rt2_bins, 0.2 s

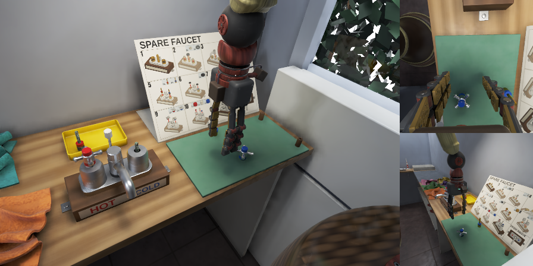R 504 79 963, 1 -1 -100, 93 36 1, 63. Camera 57 256 1350, 76 -20 -62, -19 -98 9

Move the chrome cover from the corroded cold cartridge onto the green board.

0 123 163 138 128 128 128 133
